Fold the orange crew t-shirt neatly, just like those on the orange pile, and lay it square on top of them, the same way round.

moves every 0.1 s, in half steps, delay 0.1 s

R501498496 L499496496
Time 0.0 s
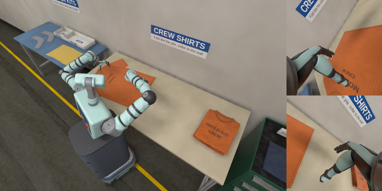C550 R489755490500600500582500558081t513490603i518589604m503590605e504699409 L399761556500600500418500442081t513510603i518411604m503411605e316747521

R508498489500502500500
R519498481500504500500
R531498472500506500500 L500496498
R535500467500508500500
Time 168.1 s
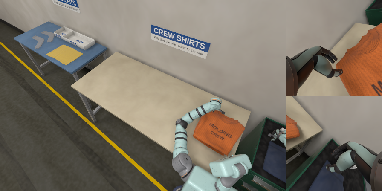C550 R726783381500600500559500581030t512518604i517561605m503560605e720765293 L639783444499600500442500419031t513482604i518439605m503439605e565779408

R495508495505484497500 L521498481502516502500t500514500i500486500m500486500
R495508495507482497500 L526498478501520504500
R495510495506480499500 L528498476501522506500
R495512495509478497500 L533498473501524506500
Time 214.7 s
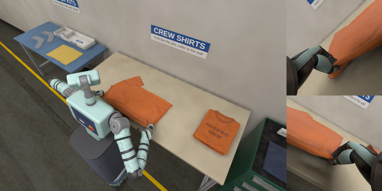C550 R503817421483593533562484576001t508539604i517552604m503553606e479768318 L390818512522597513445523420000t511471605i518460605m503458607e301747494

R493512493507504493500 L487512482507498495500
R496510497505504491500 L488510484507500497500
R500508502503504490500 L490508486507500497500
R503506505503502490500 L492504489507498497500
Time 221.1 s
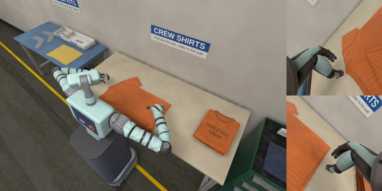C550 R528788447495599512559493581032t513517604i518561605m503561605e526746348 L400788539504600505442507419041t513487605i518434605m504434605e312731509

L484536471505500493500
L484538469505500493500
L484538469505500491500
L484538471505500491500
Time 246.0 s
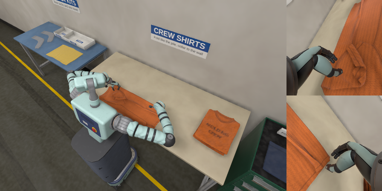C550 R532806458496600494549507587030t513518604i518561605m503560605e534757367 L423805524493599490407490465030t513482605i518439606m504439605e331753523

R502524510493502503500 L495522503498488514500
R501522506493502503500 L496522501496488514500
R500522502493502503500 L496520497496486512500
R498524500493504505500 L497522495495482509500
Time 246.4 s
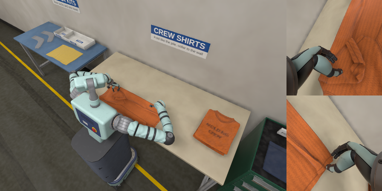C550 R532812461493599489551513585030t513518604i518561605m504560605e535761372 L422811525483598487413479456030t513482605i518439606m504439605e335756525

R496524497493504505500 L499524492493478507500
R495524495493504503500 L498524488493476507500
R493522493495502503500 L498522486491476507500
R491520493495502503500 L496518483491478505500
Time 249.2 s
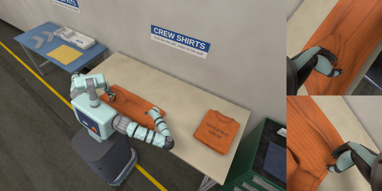C550 R519818444489598482550521584030t513518604i518561605m504560605e532757361 L415815497477589461430457443030t513482605i518439606m504439605e338759525

R500468502504492499500 L506472513504506499500
R501470504504492499500 L509472518505506495500
R503470509507490497500 L513474520507506493500
R502470510507488497500 L514474524509506491500
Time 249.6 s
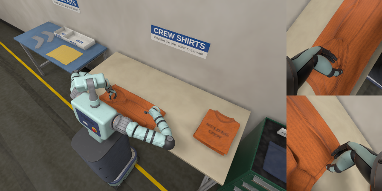C550 R520811444492599485546517587030t513518604i518561605m503560605e533751359 L417809500476590464427459446030t513482605i518439606m504439605e339755526

R504472513506490499500 L516474527512506490500
R506472515506490499500 L520474529514506490500
R505472517507488497500 L521474532514506488500
R505474519507488497500 L521476532514506488500
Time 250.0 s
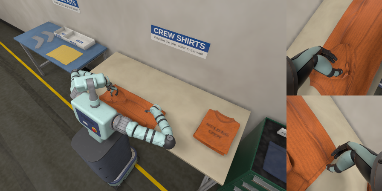C550 R521805448495599489538512592030t513518604i518561605m503560605e533748359 L421804506481595473422469446030t513482605i518439606m504439605e339753527

R507474519507488497500 L521476534516506486500
R507472519507488497500 L523476536516506486500e500510498
R507474521506488499500 L523478536516506486500
R507478521506488499500 L521482532516506486500
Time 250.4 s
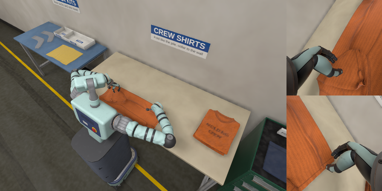C550 R523800452498600494529507595030t513518604i518561605m503560605e534747361 L427799515490598485417483447030t513482605i518439606m504439605e339753527

R504486511 L513488518511504492500
L503494507
R498496498
hold
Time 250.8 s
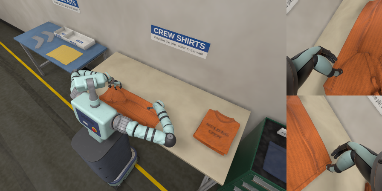C550 R524797455499600496524504597030t513518604i518561605m503560605e534747362 L430797520496600493414493449030t513482605i518439606m504439605e339754527

L498496498
B499500494
B497499483
B494497471
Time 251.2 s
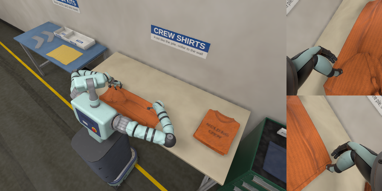C550 R524797454499600496525504597030t513518604i518561605m504560605e534747361 L431797520496600493414493450030t513482605i518439606m504439605e340754527

B492496459
B491496449
B489495441
B487494435
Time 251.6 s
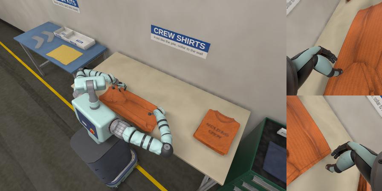C550 R528797436498600496537504593030t513518604i518561605m503560605e526747342 L443797512495600494408493460030t513482605i518439606m504439605e354754531

B486494429
B486495426
B486495425
B486494426
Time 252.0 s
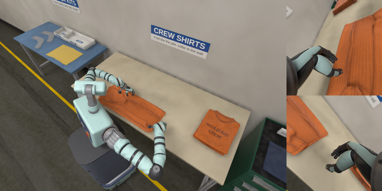C550 R530797403497600497556504583030t513518604i518561605m504560605e507747311 L463797495494600495402493481030t513482605i518439606m504439605e379754533

B486494429
B487495435
B489495442
B491496450
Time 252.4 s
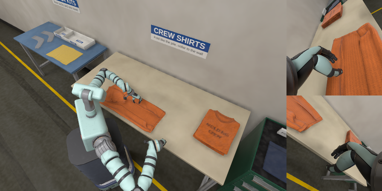C550 R523797369497600498572504569030t513518604i518561605m504560605e481747285 L478797474493600496400493503030t513482605i518439606m504439605e405754529

B493497461
B495497472
B497498484
hold
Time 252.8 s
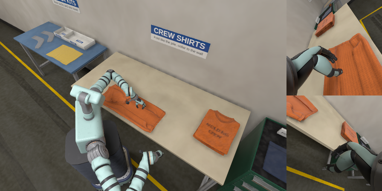C550 R517797351497600498581504559030t513518604i518561605m503560605e465747273 L485797460492600497401493515030t513482605i518439606m504439605e420754524

hold
hold
hold
hold
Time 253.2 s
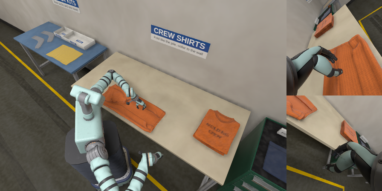C550 R516797350496600498581504558030t513518604i518561605m504560605e463747272 L486797459492600497402493516030t513482605i518439606m504439605e421754524

hold
R496498514500492500500t500495500i500504500m500505500 L506498503500502500500t500504500i500496500m499496500
R496498528500482498500i500505500 L513498506500504498500t500505500i500495500m499495500
R497496534502478498500 L517498507500504498500m500496500
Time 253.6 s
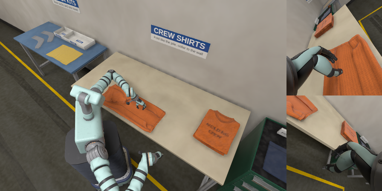C550 R516797351497600498580504560031t513517604i518562605m503561605e464748272 L486797460492600497402493517031t513482605i518439606m504438605e421754524

R496496538502478500500 L519498507500504500500m500498500
R496498540500476500500 L521498505500506498500
R494498542500474498500 L523498506502506498500
R493498543502474498500 L525500508502506498500
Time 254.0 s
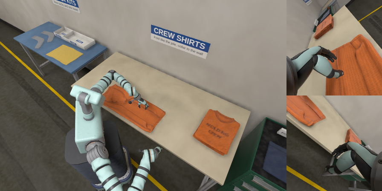C550 R516797359497600498568503574040t513513604i518566605m503565605e469753276 L491797461493600498402494521039t513486605i518434606m503434605e422755523

R493498543502472498500 L525500510500506498500
R493498547502470498500 L527500508500508498500
R492500549502468498500 L529502508500508498500
R492500549502468498500 L529502508500508498500
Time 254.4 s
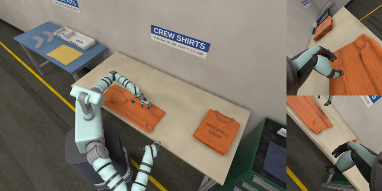C550 R515798370499600499550502587040t513513604i518566605m503565605e475758282 L498798463494600499404494526040t513487605i518434606m503434605e425756522

R490500551502468500500 L529502508501508496500
R490500551502466500500 L531504509503508496500
R490500551502464498500 L531504509502508498500
R488500551500466498500 L531504509500508498500
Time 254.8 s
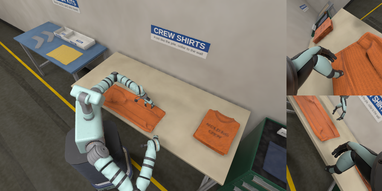C550 R513798381499600500526501597040t513513604i518566605m503565605e482763291 L505799465495600500405495532040t513487605i518434606m503434605e428758520

R488500551500466500500 L531504507500510498500
R488502551502464500500 L531506507501510496500
R488502551502464498500 L529506508501508496500
R486504550500466498500 L529506507500508498500
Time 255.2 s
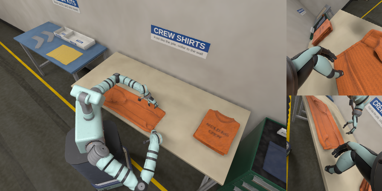C550 R511799393500600500498500600040t513513604i518566605m503565605e489766302 L513801467496600501408496539040t513487605i518434606m503434605e432760517

R485506548500466500500 L530506505502508498500
R485510546500466500500 L527510506502508498500
R487512545502466498500 L526512504500508498500
R487514543502468500500e509520560 L526512504498508498500
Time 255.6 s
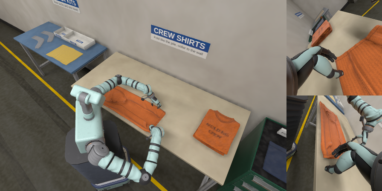C550 R508801404500600500471500596040t513513604i518566605m503565605e493769315 L520803469497600502411496545040t513487605i518434606m503434605e436762514

R485516542500470500500 L524514504498508498500
R486518540500470498500 L522514503500508498500
R486518536500470498500 L520514503501508496500
R487518534500474500500 L518516503499506496500
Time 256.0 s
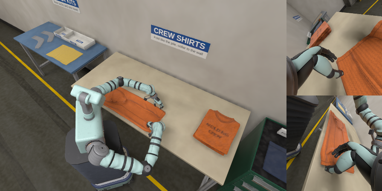C550 R506806414500600500449500586040t513513604i518566605m503565605e495772328 L526807470498600501414498550040t513487605i518434606m503434605e440765511

R487516534500476500500 L518516503500506498500
R487516530500476498500 L516514500500506500500
R488516526500476498500 L514512500500504498500
R488514524500478500500 L512510498500504498500
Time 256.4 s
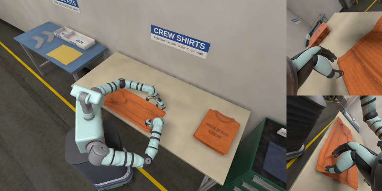C550 R504810422500600500432500574040t513513604i518566605m503565605e495773339 L530811471499600500416499555040t513487605i518434606m503434605e443767508

R488514523500482500500 L510508500500504498500
R492506513
R496498501502498498500 L500498500500500500500
L498496498
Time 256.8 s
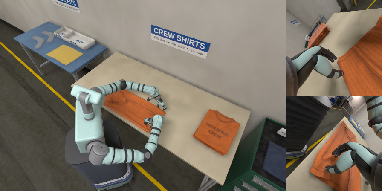C550 R502814427499600499423500564040t513513604i518566605m503565605e495773347 L533814471500600500418500557040t513487605i518434606m503434605e444769506

R498496498500500500500
hold
hold
hold
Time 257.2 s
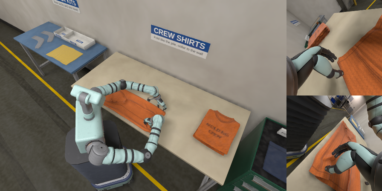C550 R502814427500600500423500564040t513513604i518566605m503565605e495773347 L533814471500600500418500557040t513487605i518434606m503434605e444768505

hold
R499498496
R501498494 L499494496
hold
hold
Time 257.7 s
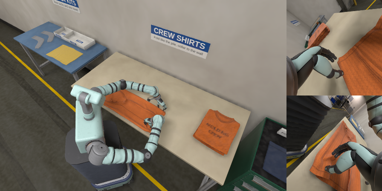C550 R502814426500600500423500564040t513513604i518566605m503565605e495773346 L533814471500600500418500557040t513487605i518434606m503434605e444768505

hold
R496502497 L499502496
R497508495 L499508496
R499512494 L499512494
R501516494 L499516492500502500500
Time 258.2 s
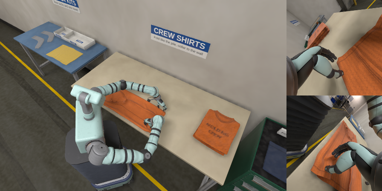C550 R502815426500600500423500564040t513513604i518566605m503565605e494774346 L533815470500600500418500557040t513487605i518434606m503434605e445769505

R501518494 L499518492
R499518492 L501518494
R499518492500502500500 L501518494
R499520494 L499518492
